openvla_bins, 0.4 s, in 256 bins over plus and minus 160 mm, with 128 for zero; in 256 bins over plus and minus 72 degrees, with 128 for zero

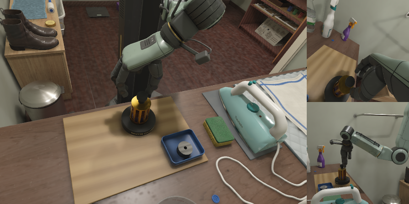R -46 -36 548, -15 65 75, -98 0 -20, 49, tips 19 22 149, 31 90 150, 8 90 149, -13 48 79. Camera 532, 15 -65 -74

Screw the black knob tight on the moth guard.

126 140 118 128 128 128 88 128 128 128 128 128 128 128 128 128 128 128 128
